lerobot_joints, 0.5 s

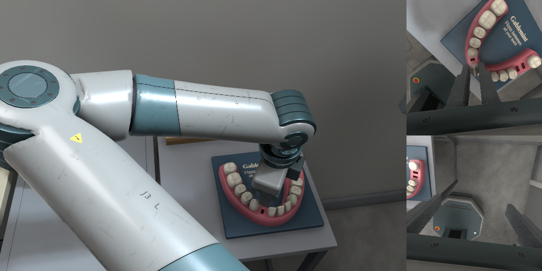R joints 104 29 -82 107 -74 101 -99, 536 -100 1024, 0 0 -100, 0 -100 0, 128. L joints 113 50 -118 137 89 -70 -32, 442 224 861, 6 -4 -100, 90 -44 7, 17. Torso joints 602. Camera 91 368 1506, 62 -2 -78, -3 -100 0
{"right_j1.pos": 103.6, "right_j2.pos": 29.2, "right_j3.pos": -81.5, "right_j4.pos": 107.5, "right_j5.pos": -73.9, "right_j6.pos": 100.6, "right_j7.pos": -99.3, "right_grip.pos": 100, "left_j1.pos": 112.8, "left_j2.pos": 50.0, "left_j3.pos": -117.7, "left_j4.pos": 136.9, "left_j5.pos": 89.4, "left_j6.pos": -70.1, "left_j7.pos": -31.9, "left_grip.pos": 13, "t1.pos": 602.0}

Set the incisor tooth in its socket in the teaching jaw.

{"right_j1.pos": 103.5, "right_j2.pos": 29.2, "right_j3.pos": -81.6, "right_j4.pos": 107.6, "right_j5.pos": -74.0, "right_j6.pos": 100.5, "right_j7.pos": -99.3, "right_grip.pos": 100, "left_j1.pos": 110.7, "left_j2.pos": 48.6, "left_j3.pos": -119.5, "left_j4.pos": 137.1, "left_j5.pos": 85.1, "left_j6.pos": -69.3, "left_j7.pos": -29.0, "left_grip.pos": 11, "t1.pos": 603.0}
